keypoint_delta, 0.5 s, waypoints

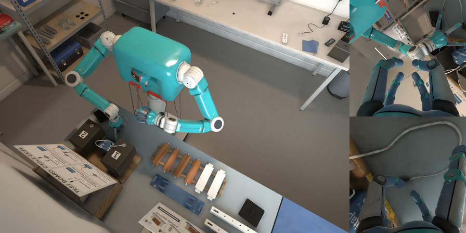R -367 1302 709, -1 100 0, 100 1 -1, 20, tips 0 -17 111, 97 0 108, 0 16 111, -90 0 114. L -194 1053 676, -88 13 46, 20 97 11, 29, tips 0 21 123, 22 0 123, 0 -21 123, -22 0 123. Base. Camera 1337, 1 85 53, 100 -2 0

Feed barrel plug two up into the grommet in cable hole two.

R500539501495500500504500500i500500500m500500500r493500494 L500501500500504501498495500t500500500i501500500m500499500r499500500 B501500500
